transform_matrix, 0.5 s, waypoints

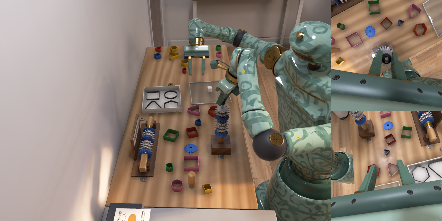R 460 -350 209, 19 62 -76, 96 -28 1, 45. L 449 -63 251, 19 -31 -93, -84 -55 1, 20. Base. Camera 818 816 937, -13 -78 -61, -97 22 -6
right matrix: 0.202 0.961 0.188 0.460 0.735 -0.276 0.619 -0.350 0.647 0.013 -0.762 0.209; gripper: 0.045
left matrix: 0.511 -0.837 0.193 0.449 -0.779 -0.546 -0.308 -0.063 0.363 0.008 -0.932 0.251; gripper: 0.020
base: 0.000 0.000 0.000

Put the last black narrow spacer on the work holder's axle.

right matrix: 0.202 0.961 0.188 0.459 0.735 -0.276 0.619 -0.350 0.647 0.013 -0.762 0.209
left matrix: 0.464 -0.838 0.286 0.446 -0.701 -0.545 -0.460 -0.058 0.541 0.012 -0.841 0.230; gripper: 0.000
